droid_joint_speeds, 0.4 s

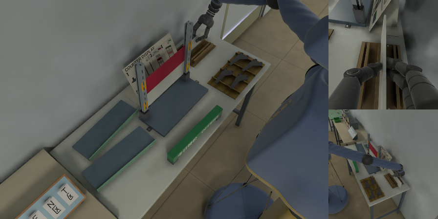R joints 84 45 -122 43 -44 58 106, 928 -556 102, 9 62 -78, 99 -1 11, 1, tips 0 -12 176, 15 12 178, -15 11 178. Torso joints 839. Base. Camera 88 741 1399, 38 -43 -81, -76 -65 -1

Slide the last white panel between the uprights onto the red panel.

[0.00, 0.01, 0.00, 0.01, 0.00, -0.01, 0.00, 1.00, 0.000, 0.000, 0.000, 0.000, -0.002, 0.002, 0.000, 0.000, 0.000, 0.000, 0.000, 0.000, 0.000]
